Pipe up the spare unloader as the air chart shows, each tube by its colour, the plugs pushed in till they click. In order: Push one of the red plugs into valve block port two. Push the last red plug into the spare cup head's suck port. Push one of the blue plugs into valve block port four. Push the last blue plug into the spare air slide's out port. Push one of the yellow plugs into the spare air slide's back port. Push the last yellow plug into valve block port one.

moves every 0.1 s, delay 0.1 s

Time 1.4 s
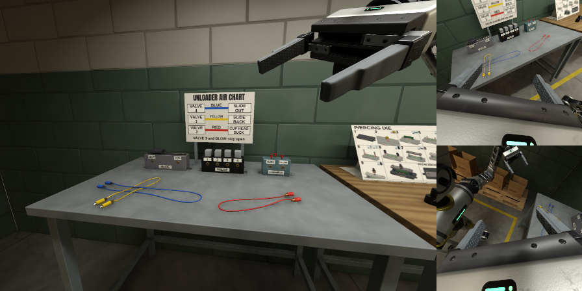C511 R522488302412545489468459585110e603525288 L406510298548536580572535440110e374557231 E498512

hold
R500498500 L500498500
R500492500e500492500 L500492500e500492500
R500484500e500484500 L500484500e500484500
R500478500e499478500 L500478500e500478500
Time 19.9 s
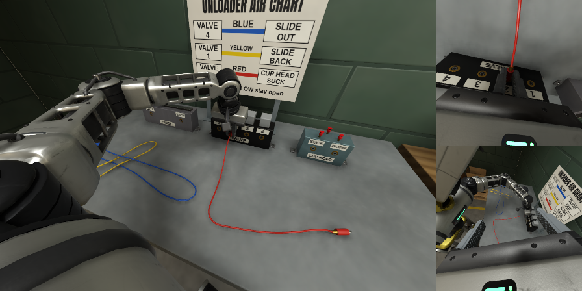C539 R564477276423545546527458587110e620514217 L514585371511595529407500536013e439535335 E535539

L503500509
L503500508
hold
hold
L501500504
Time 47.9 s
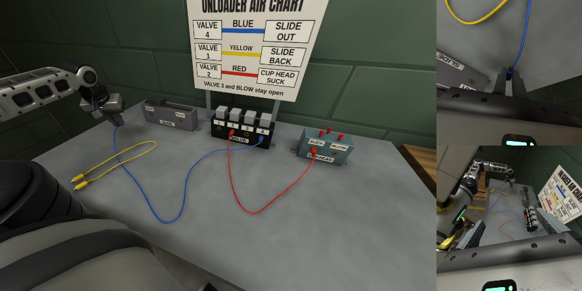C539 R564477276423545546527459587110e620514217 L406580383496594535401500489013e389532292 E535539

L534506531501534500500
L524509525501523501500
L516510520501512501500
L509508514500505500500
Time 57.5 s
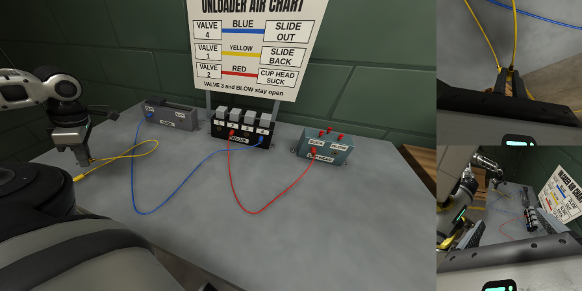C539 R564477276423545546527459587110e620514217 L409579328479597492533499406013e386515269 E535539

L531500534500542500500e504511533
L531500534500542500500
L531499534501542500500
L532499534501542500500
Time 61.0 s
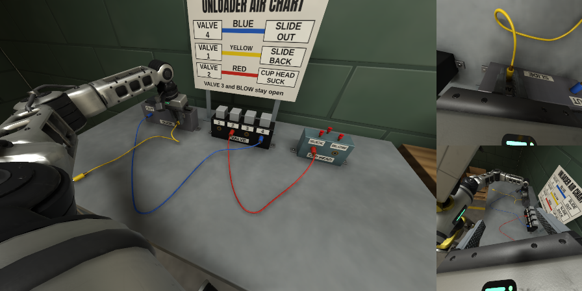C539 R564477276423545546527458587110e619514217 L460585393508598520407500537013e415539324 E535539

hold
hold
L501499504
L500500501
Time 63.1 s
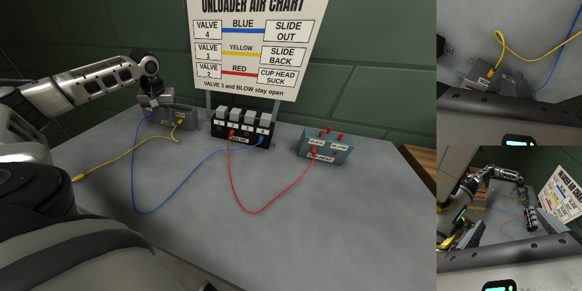C539 R564477276423545546527459587110e619514217 L448576379496597524401500487028e404534314 E535539

L463501468500456500500
L463501467500455500500
L463501467500455500500
L463501466500456501500
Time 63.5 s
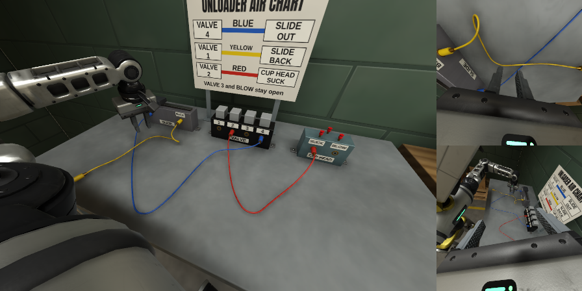C539 R564477276423545546527459587110e619514217 L432576365481597517432500427028e395528303 E535539

L464501466500456501500
L464501466500456501500e489491474
L465501466500456501500e490493474
L465501466500456501500e491492472
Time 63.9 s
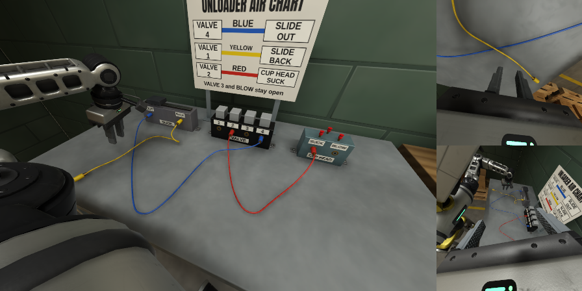C539 R564477276423545546527459587110e619514217 L416576350473596502493500400028e390523291 E535539

L466501466499456501500
L470504469499456501500
L475507474500459501500
L480512479500470501500
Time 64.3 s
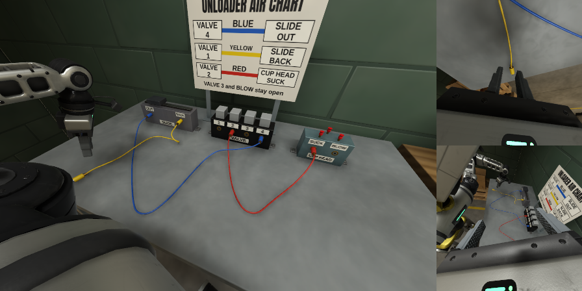C539 R564477276423545546527459587110e620514217 L403577337475596486550500413028e387519279 E535539

L485515484499482500500
L491514491500490500500
L496510495500495500500
L499506498
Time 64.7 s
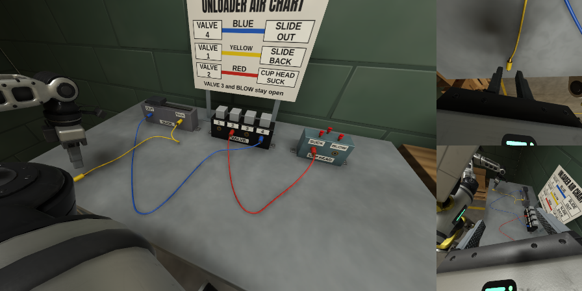C539 R564477276423545546527459587110e620514217 L396583330481596478576500435028e386517274 E535539

L500503500
L500502500500500500500
hold
hold
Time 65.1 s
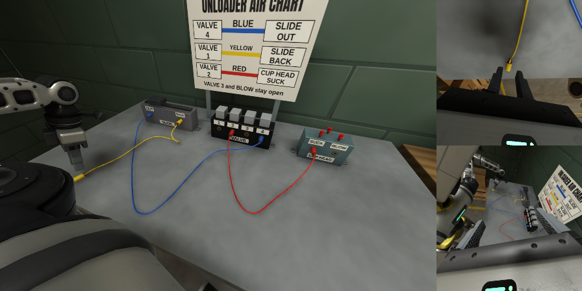C539 R564477276423545546527459587110e620514217 L396585329481596477577500436028e386517274 E535539

hold
L498506498500498500500
L497513496500496500500e499504499
L495518495500496500500
L495520495500497500500
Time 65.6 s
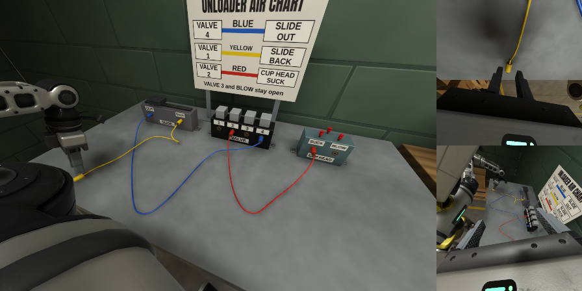C539 R564477276423545546527459587110e619514217 L395588328482596477579500438028e386518273 E535539

L496517496
L498512497
L499506498
hold
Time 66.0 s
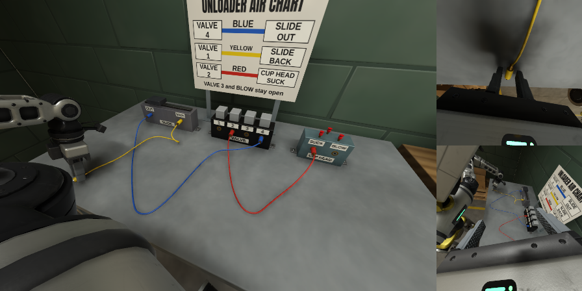C539 R564477276423545546527459587110e620514217 L394595326483596476580500441028e386518273 E535539

L500500500
L500500500500500500472
hold
hold
hold
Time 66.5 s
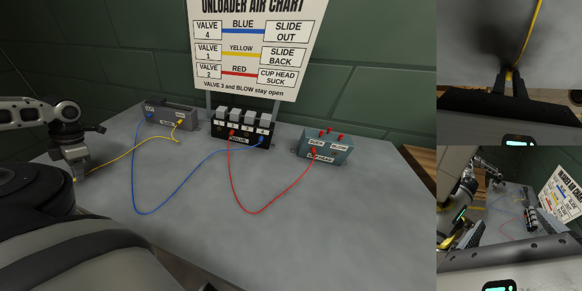C539 R564477276423545546527459587110e620514217 L394596326483596476580500441016e386518273 E535539

hold
hold
L500491501500502500500
L501480501500505500500
L507467502500511500500
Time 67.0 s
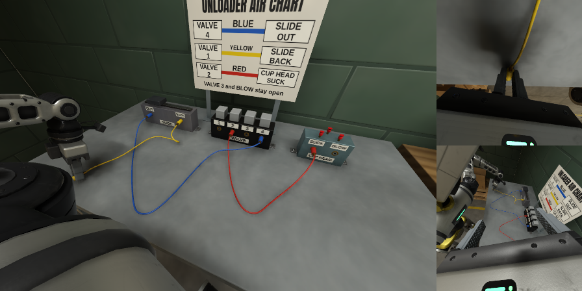C539 R564477276423545546527459587110e620514217 L394594326482596476580500440013e386518273 E535539

L515459505500518500500e500498496
L528468510500529501500e501502507
L541482515500538501500e502504518
L551493519499542500500e503507528
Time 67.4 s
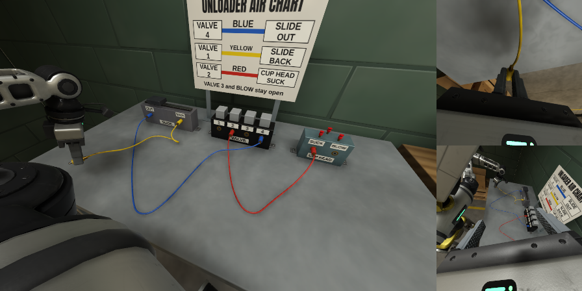C539 R564477276423545546527459587110e620514217 L400579329476596483559501419013e386517272 E535539

L555498520499543500500e506511536
L557500520500543500500e509514539
L558500521500543500500
L559500521500543500500
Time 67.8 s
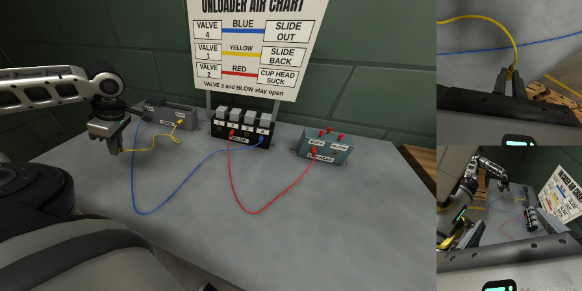C539 R564477276423545546527459587110e620514217 L424577337470595501497500400013e389521287 E535539

L560500520500543499500
L559499520500542499500
L559499520500542500500
L560500520500543500500
